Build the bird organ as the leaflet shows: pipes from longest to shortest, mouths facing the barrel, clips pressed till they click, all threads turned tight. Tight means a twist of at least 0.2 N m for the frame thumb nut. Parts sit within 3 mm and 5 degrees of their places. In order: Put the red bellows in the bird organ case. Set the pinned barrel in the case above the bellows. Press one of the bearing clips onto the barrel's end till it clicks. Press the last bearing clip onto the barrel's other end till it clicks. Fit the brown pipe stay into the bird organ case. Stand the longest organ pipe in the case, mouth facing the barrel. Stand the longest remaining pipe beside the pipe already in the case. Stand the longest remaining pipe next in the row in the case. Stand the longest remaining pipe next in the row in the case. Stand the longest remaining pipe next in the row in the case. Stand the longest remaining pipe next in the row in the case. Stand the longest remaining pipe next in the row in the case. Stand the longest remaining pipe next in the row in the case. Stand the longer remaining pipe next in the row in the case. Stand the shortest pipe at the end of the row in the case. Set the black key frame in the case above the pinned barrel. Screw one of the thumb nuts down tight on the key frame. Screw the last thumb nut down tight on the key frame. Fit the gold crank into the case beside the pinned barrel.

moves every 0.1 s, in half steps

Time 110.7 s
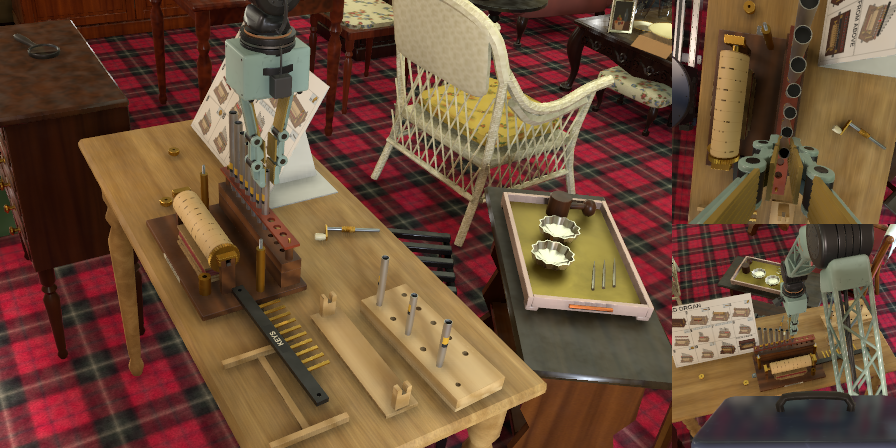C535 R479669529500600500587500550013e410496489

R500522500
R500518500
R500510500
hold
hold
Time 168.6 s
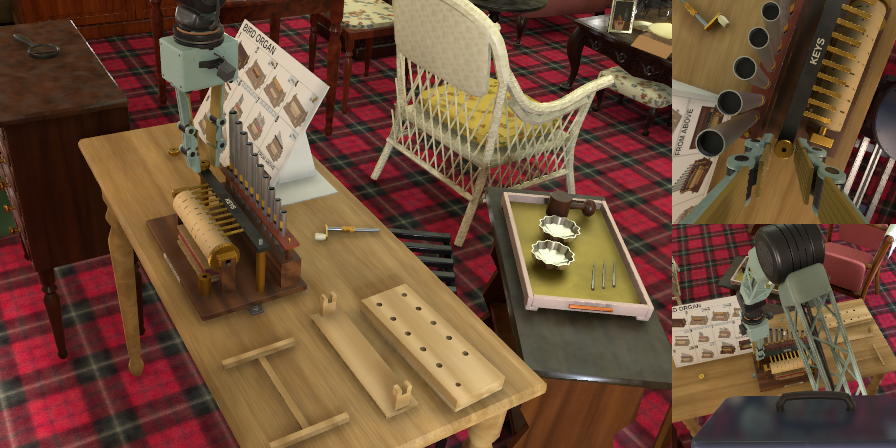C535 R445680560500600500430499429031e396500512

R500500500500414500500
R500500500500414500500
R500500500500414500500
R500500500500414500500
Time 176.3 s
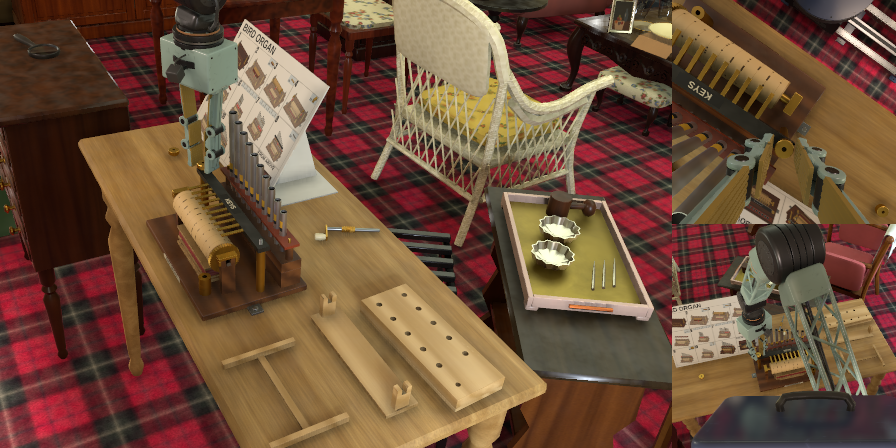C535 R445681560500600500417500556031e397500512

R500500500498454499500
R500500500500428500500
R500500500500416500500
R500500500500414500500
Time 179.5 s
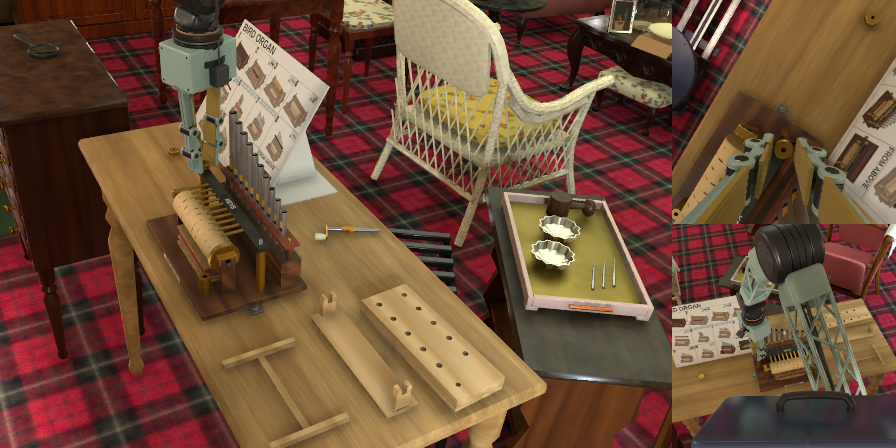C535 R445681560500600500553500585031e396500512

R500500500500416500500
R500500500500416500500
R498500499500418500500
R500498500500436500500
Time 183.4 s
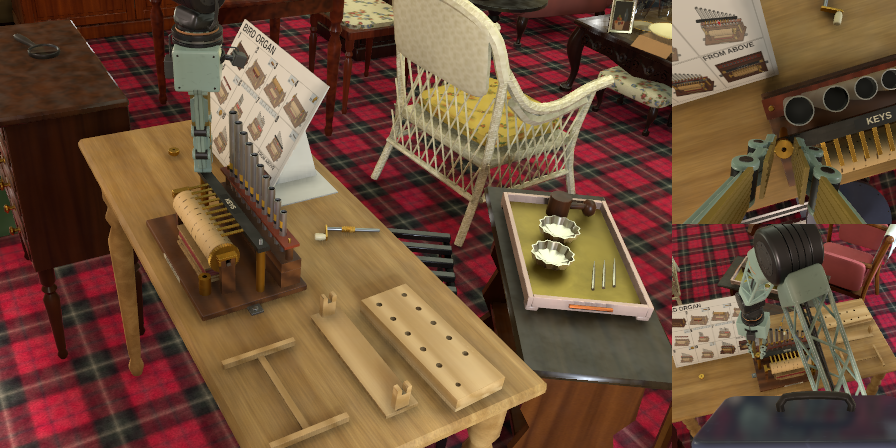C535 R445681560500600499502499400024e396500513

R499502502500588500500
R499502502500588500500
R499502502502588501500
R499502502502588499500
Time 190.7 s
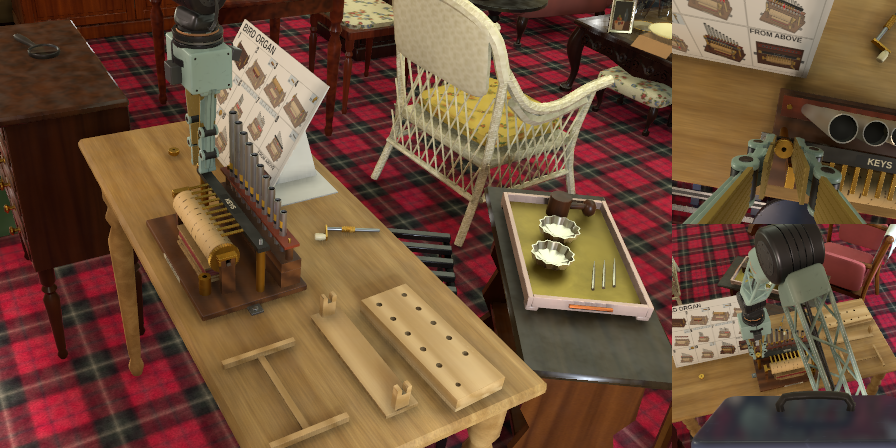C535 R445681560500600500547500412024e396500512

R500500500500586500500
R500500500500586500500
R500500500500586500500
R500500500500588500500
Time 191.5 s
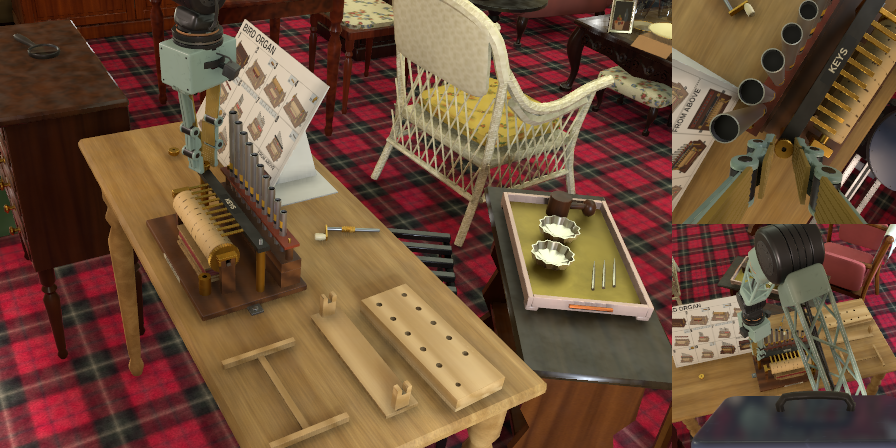C535 R445681560500600500446500416025e396500512

hold
hold
hold
R500500500500504500500
R500500500500514500500
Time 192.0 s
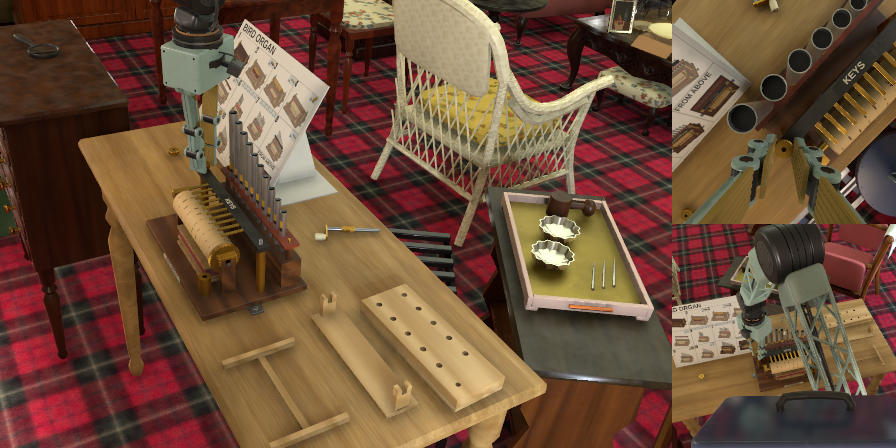C535 R445681560500600500458500409023e396500512

R500500500500528500500
R500500500500538500500
R500500500500536500500
R500500500500524500500
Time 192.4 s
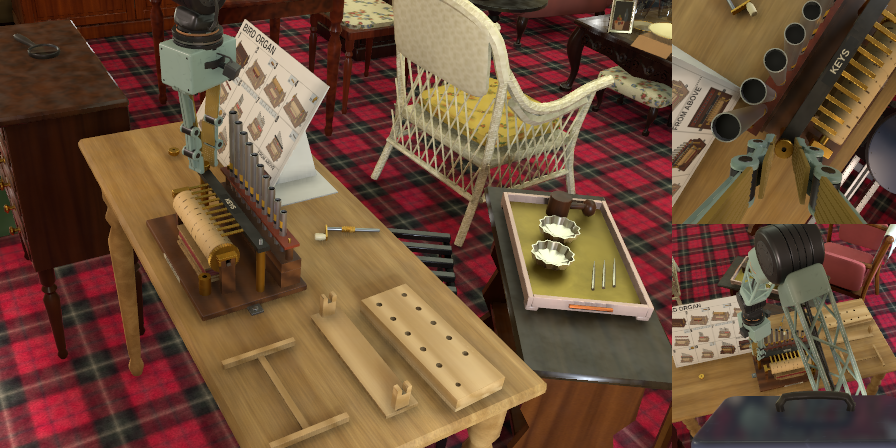C535 R445681560500600500440500420025e396500512

hold
hold
R500500500500502500510
R500500500500502500508
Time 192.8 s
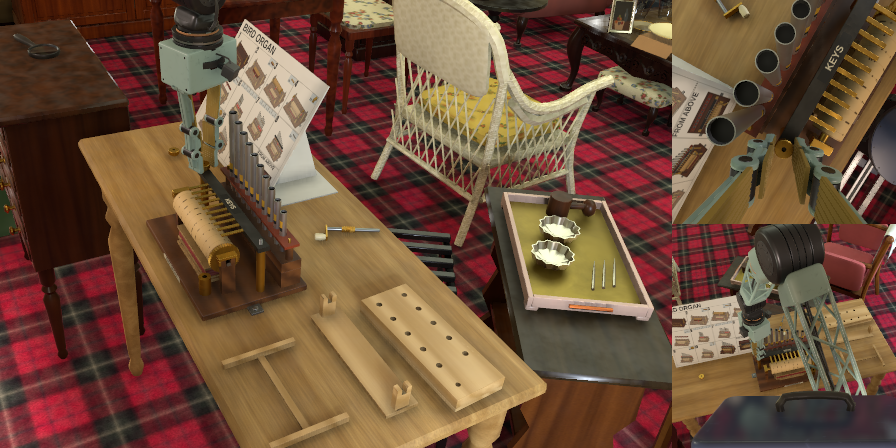C535 R445681560500600500437500422026e396500512

hold
hold
R500496500
R500482500
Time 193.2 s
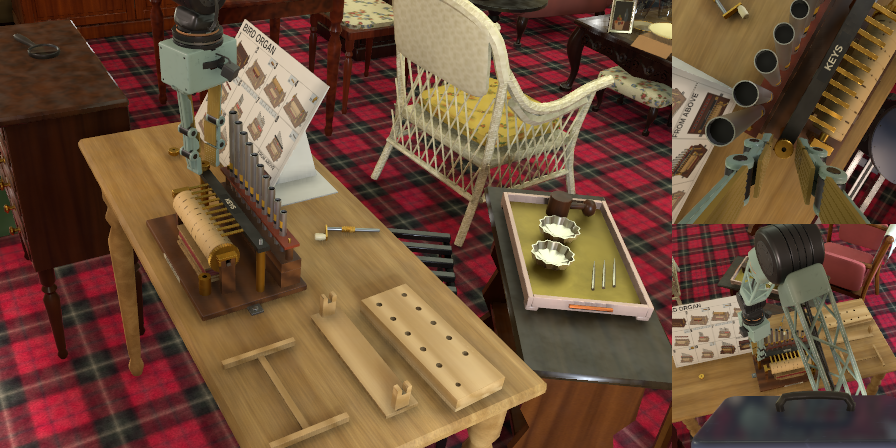C535 R445681560500600500437500423033e396500512

R499466504500498500505
R490458520500486500500
R480464540500472500500
R471486565500456500500
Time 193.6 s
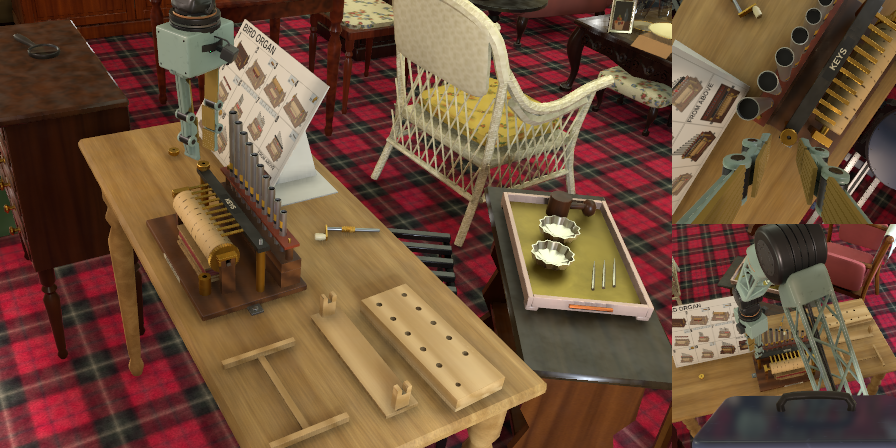C535 R443673564500600500445500417038e392496511

R465508579500444500500
R463528587499440502500
R462534583500442500500
R466536576502442501500
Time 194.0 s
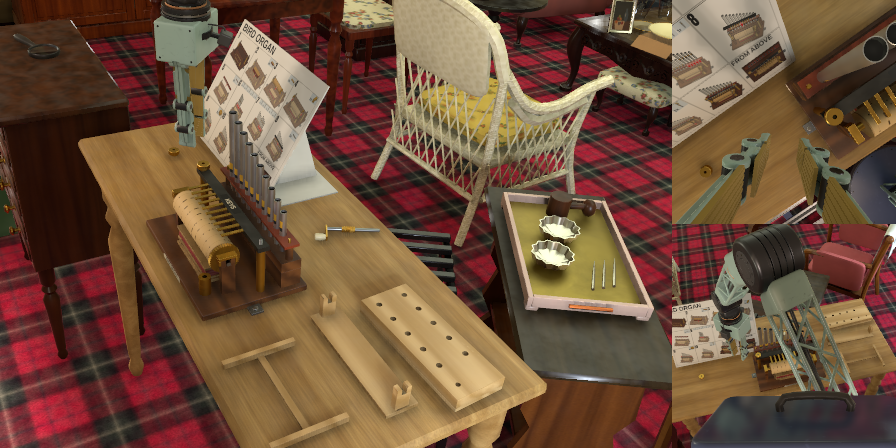C535 R436677581500600499483499402038e388502523

R467538572502440501500
R468544574504438501500
R466548576504438501500
R466548576504438501500
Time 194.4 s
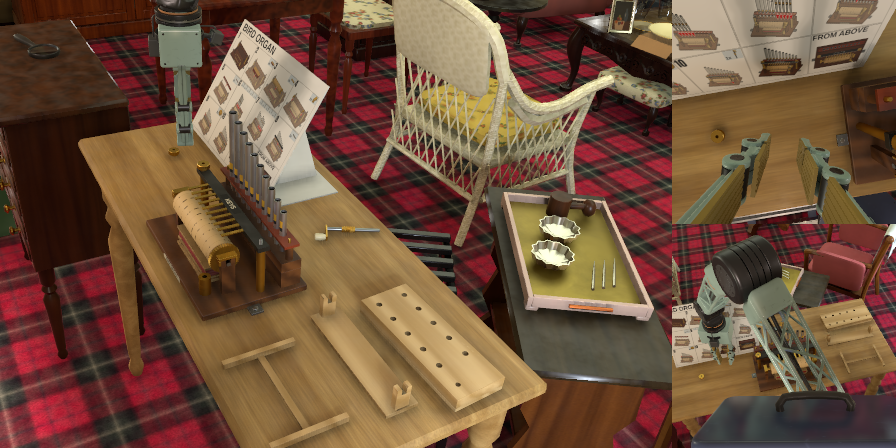C535 R429686596500600499527499404038e386511535

R465548577502436501500
R463550577502436501500
R463548577504438499500
R468546574504442499500
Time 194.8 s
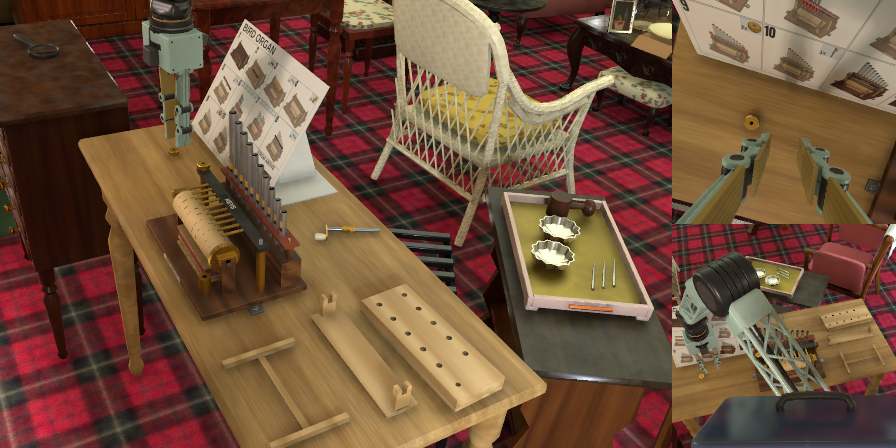C535 R421696612500600498567499426038e382522547

R471542566504448501500
R477532550504460501500
R487520532504474499500
R494506513504488499500
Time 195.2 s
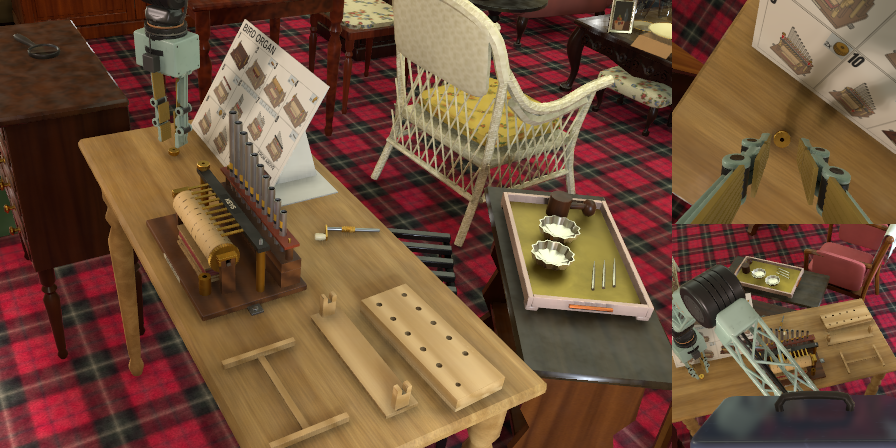C535 R416703623500600498586499449038e380530555

hold
hold
hold
R500508500
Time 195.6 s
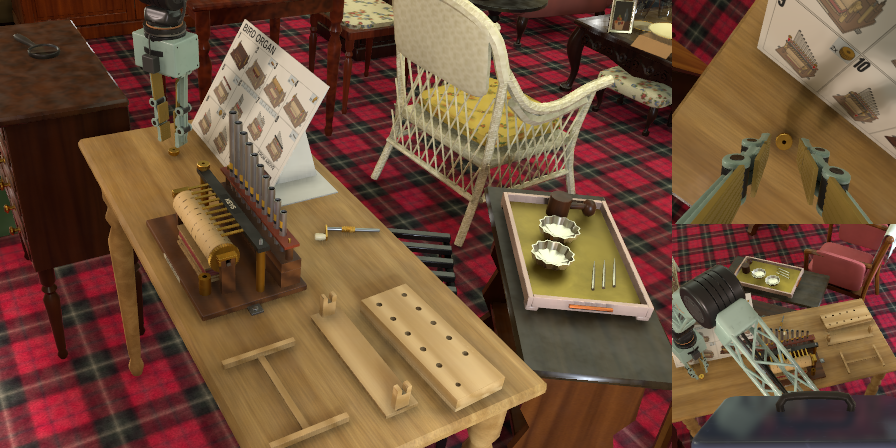C535 R416703623500600500587500450038e380530555

R502518501
R502528501
R502530501
R500526500502500501500
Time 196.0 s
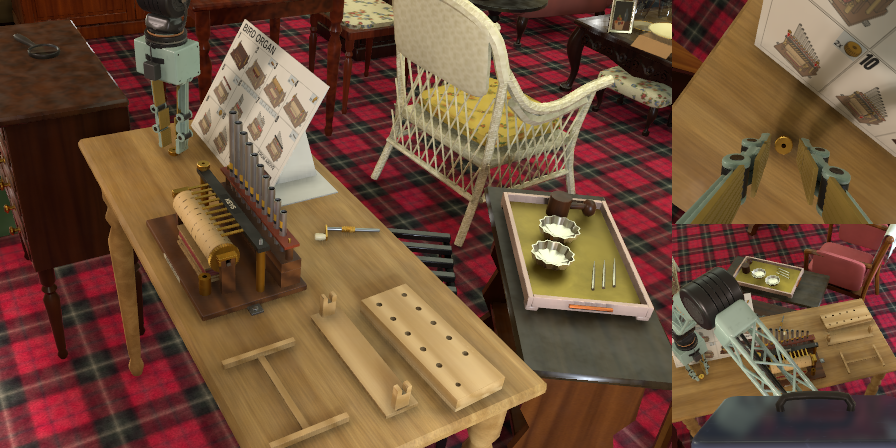C535 R416708624500600500587500450038e381533557

R500518500502500501480
R500510500
R500506500
hold
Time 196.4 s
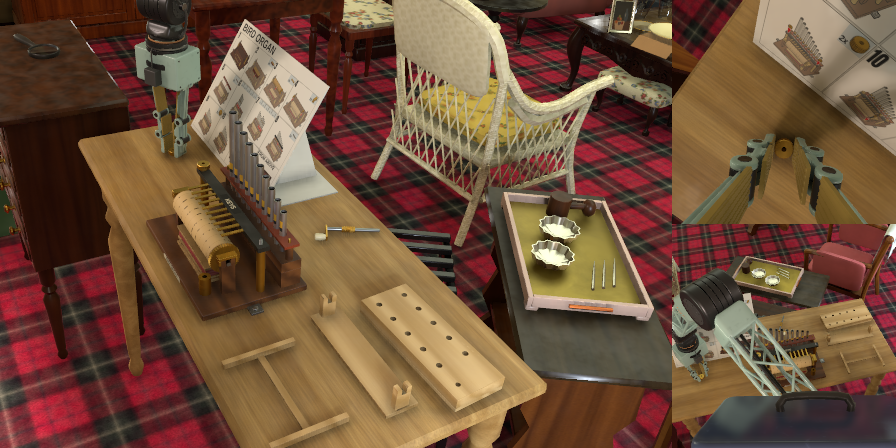C535 R416710624500600500587500450025e382535557

hold
hold
R501484498
R502462492500496500504
R509440467500482500500
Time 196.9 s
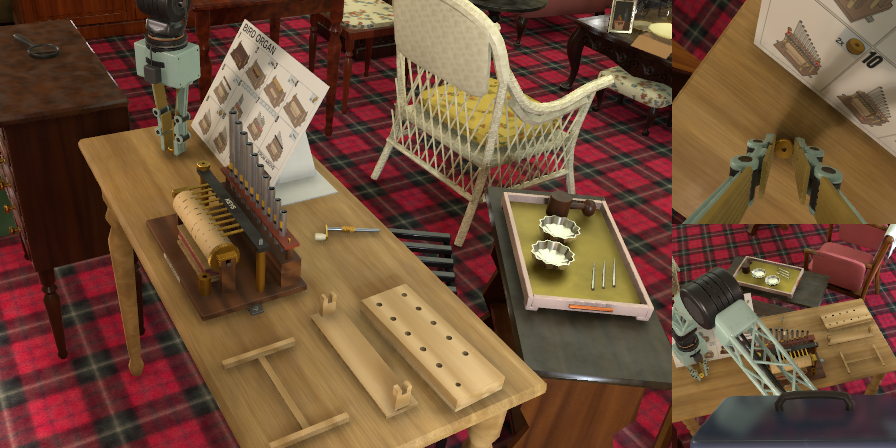C535 R417707623500600501587500451025e381532556

R516430442500468500500
R520424423498458501500
R522420417498454501500
R524424417496452501500
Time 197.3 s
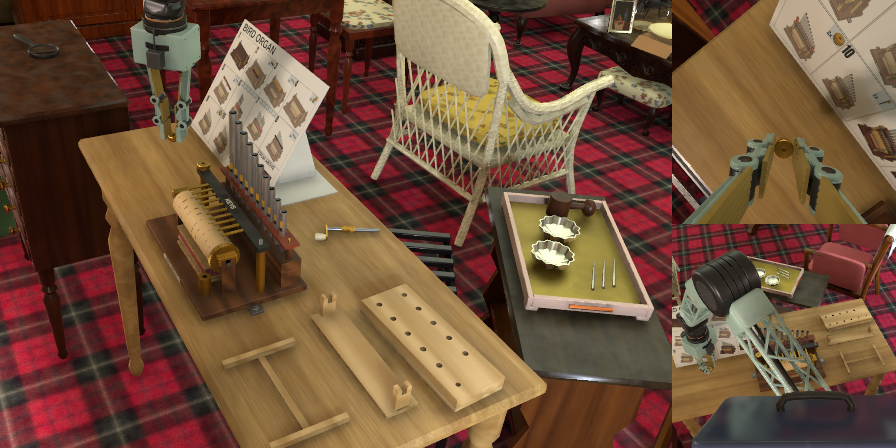C535 R420692609501600502597500477025e381516543

R524424415496452501500
R524426415496454501500
R525430412496454501500
R530438409496452501500
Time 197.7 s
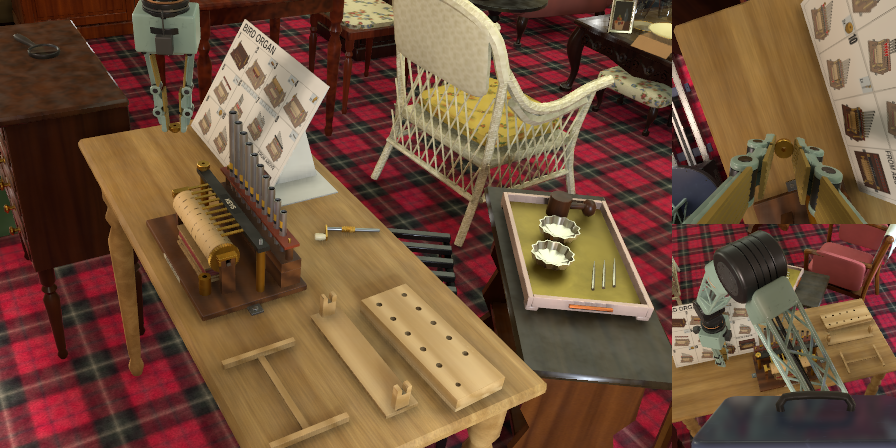C535 R425677591500600502599500510025e382502527

R536448404496452501500
R543464400496450501500
R548478397496448501500
R551490396496450501500
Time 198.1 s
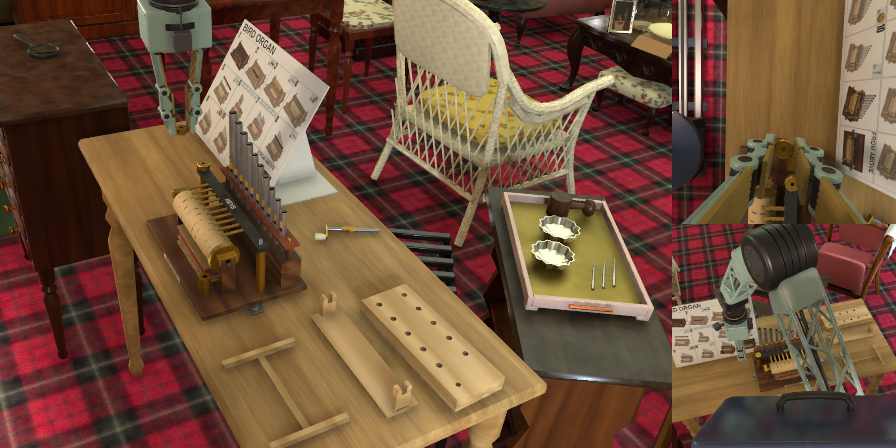C535 R433668571499600502589500545025e385493513

R552496396496452499500
R555500395496454499500
R555502395496454499500
R555502395496452499500
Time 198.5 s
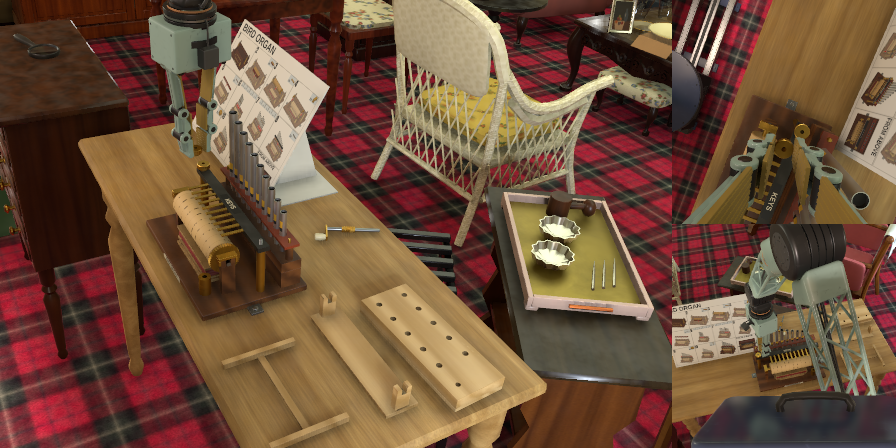C535 R444668549499600502569500573025e392490500

R555500395497452497500
R555500395497454497500
R554500397497452497500
R553504403496446499500
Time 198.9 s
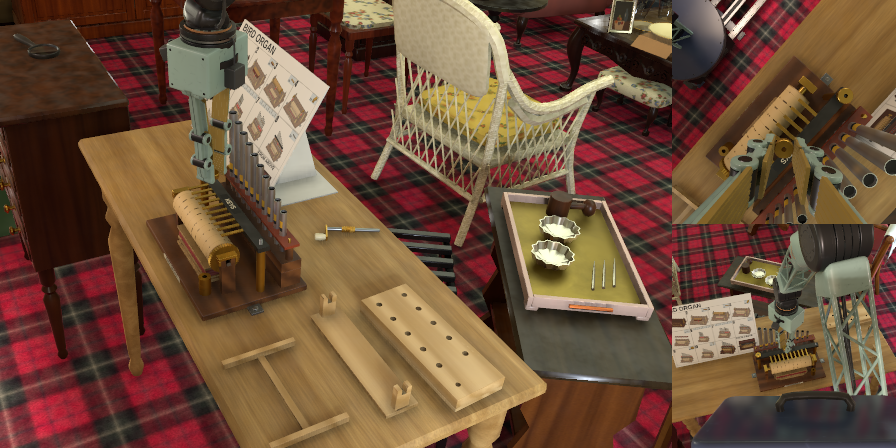C535 R455668528499600502540499592025e398488488

R554508412496444499500
R563518416496450499500
R571526418496460499500
R573532427497466497500
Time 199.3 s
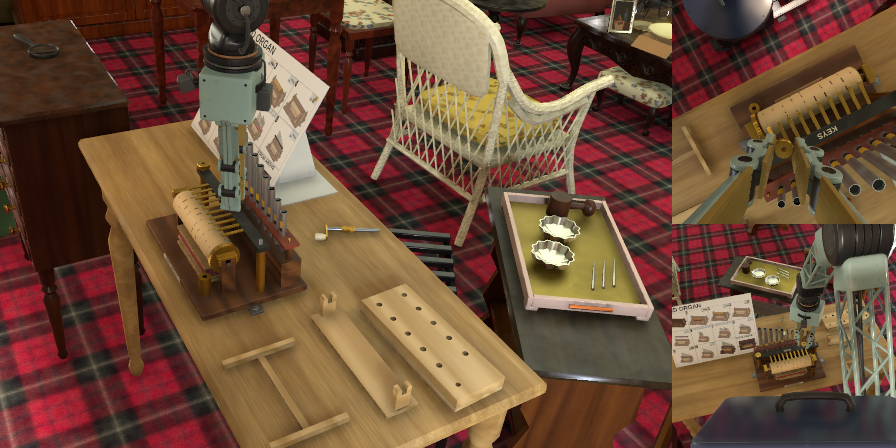C535 R468671510498600501505499600025e408491479

R567534440497468497500
R551528458497474495500
R534518476497484495500
R517508490499492496500
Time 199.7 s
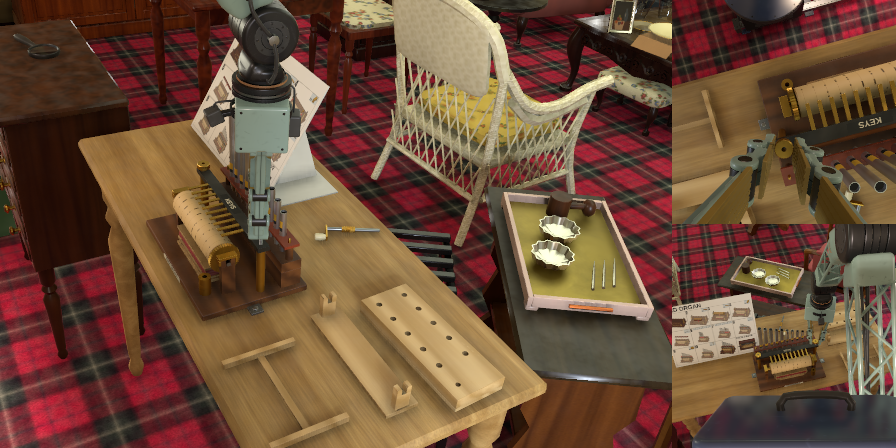C535 R478677501499600500487499599025e416496474

hold
hold
hold
R499504502
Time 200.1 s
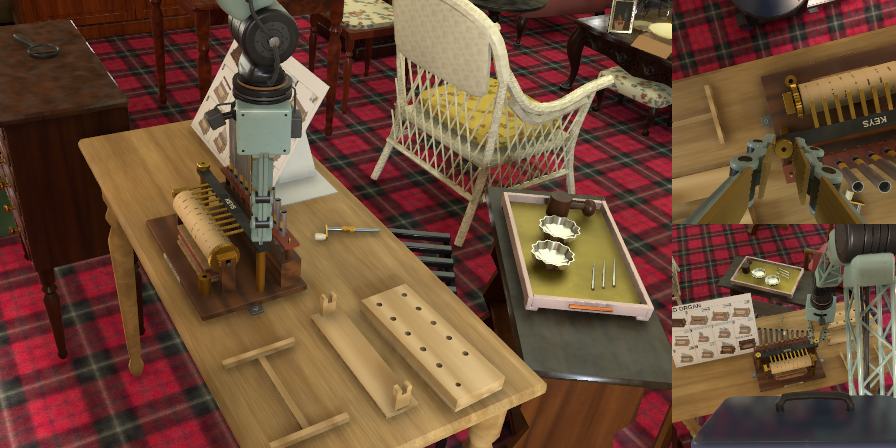C535 R479677500500600500486500599025e416496475

R499508502
R500512500
R500512500
R500510500
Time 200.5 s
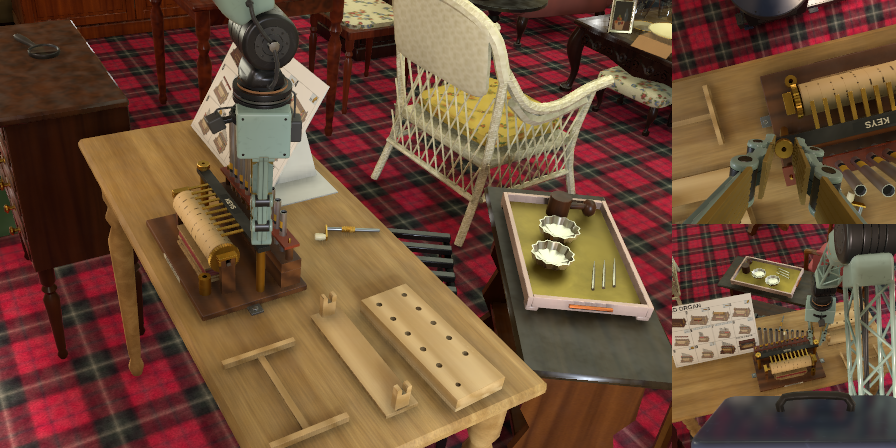C535 R479679500500600500486500599025e417497475

R500508500
hold
R500502500
hold
hold
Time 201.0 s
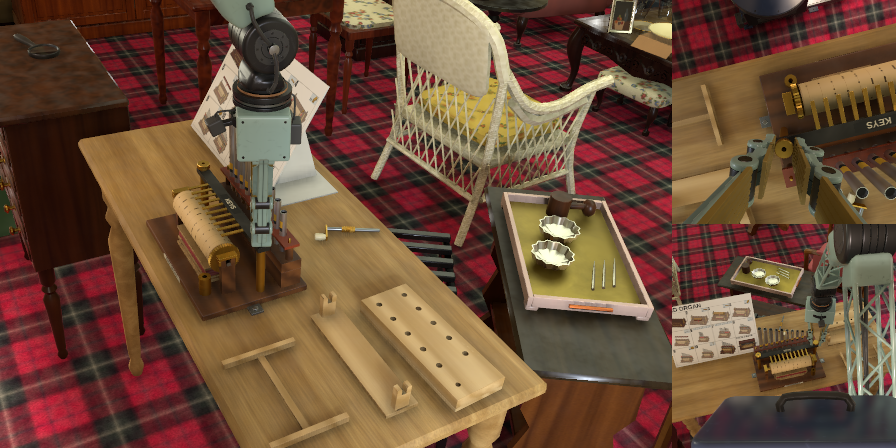C535 R479680501500600500486500599025e418498475

R500502500500534500500
R500502500500568500500
R500502500500584500500
R500502500500586500500
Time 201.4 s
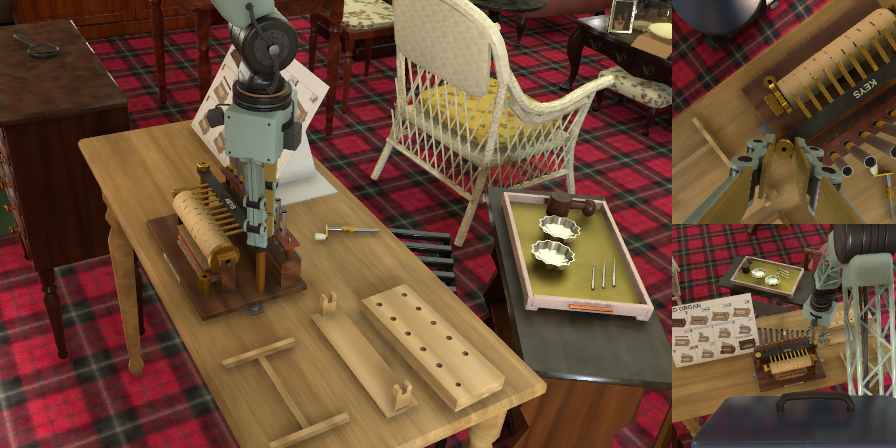C535 R479680501500600500531500595025e418498475

R500502500500586500500
R500502500500586500500
R500502500500584500500
R500502500500584500500
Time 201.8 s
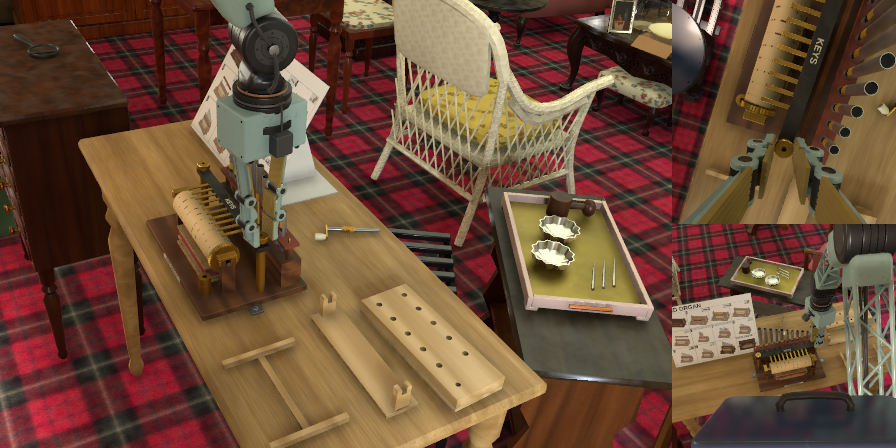C535 R479680501500600500580500559025e418498475

R500502500500586500500
R500502500500586500500
R500502500500584500500
R500502500500584500500
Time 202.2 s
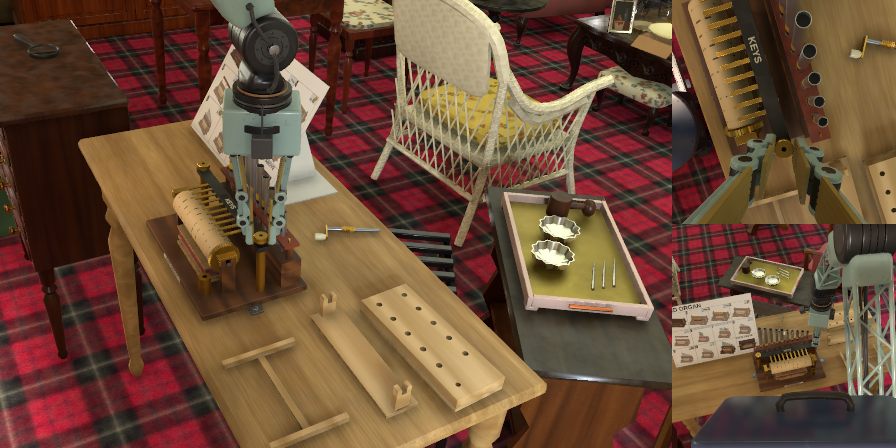C535 R479680501500600500600500501025e418498475

R500502500500584500500
R500502500500584500500
R500502500500584500500
R500502500500586500500
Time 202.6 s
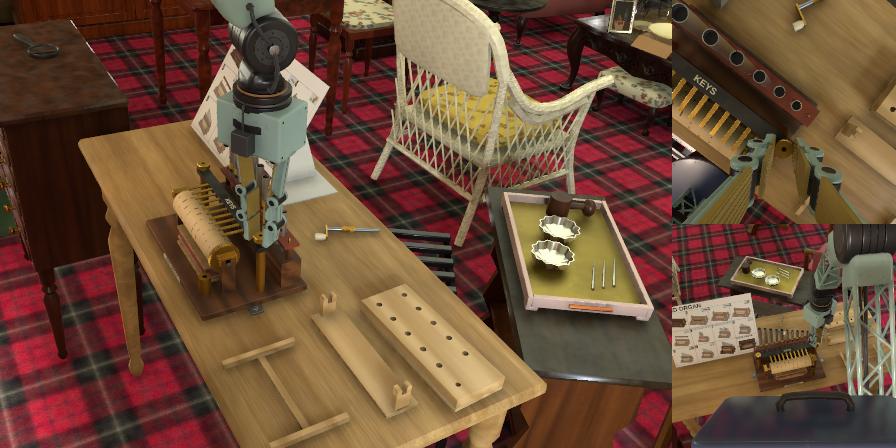C535 R479680501500600500583500444025e418498475

R500502500500586500500
R500502500500586500500
R500502500500584500500
R500502500500584500500
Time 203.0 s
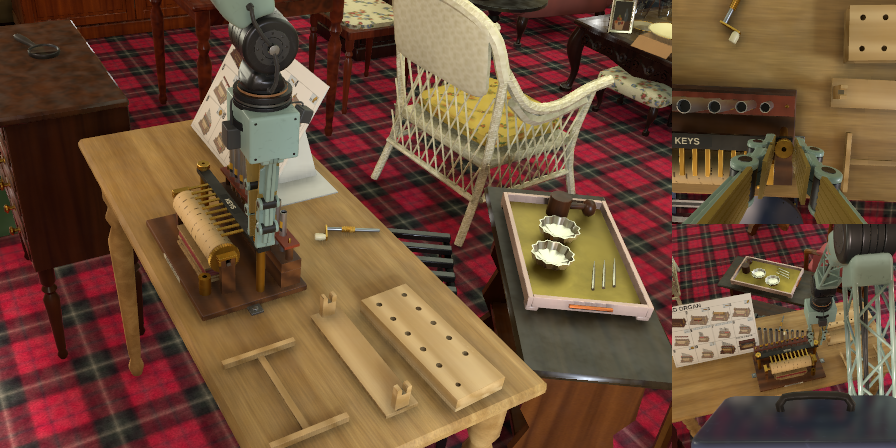C535 R479680501500600500535500406025e418498475

R500502500500584500500
R500502500500584500500
R500502500500586500500
R500504500500586500500
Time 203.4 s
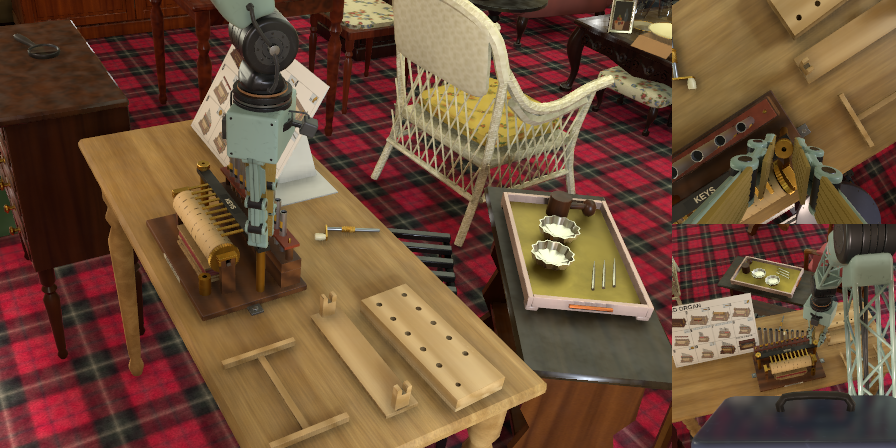C535 R479680501500600500474500404025e418498475

R500504500500584500500
R500504500500584500500
R500504500500584500500
R500504500500586500500
